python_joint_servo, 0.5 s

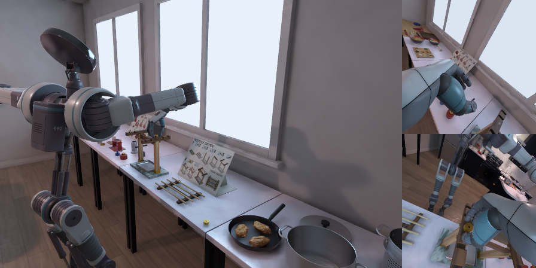R joints 112 23 -109 81 -41 84 74, 631 6 1109, 0 2 -100, -90 43 0, 34, tips 21 31 153, 34 86 155, 9 85 154. L joints 72 97 -65 129 40 -36 126, 616 431 1229, 58 -57 -58, -70 -71 0, 47, tips 21 -24 153, 30 -91 155, 6 -91 154. Torso joints 547. Base. Camera -675 -1155 1577, 83 50 -26, 53 -85 3
right.servo_j([1.949, 0.397, -1.906, 1.420, -0.719, 1.460, 1.292])
right.gripper.move(0.034)
right.move_thumb(0.021, 0.031, 0.153)
right.move_index(0.034, 0.086, 0.155)
right.move_middle(0.009, 0.085, 0.154)
left.servo_j([1.256, 1.691, -1.135, 2.246, 0.703, -0.635, 2.193])
left.gripper.move(0.047)
left.move_thumb(0.021, -0.024, 0.153)
left.move_index(0.030, -0.091, 0.155)
left.move_middle(0.006, -0.091, 0.154)
torso.move(0.547)
base.move(0.000, 0.000, 0.000)

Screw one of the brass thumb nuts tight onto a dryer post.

right.servo_j([1.975, 0.204, -1.922, 1.407, -1.050, 1.882, 0.452])
right.move_thumb(0.022, 0.030, 0.154)
left.servo_j([1.259, 1.694, -1.133, 2.249, 0.705, -0.634, 2.194])
left.gripper.move(0.046)
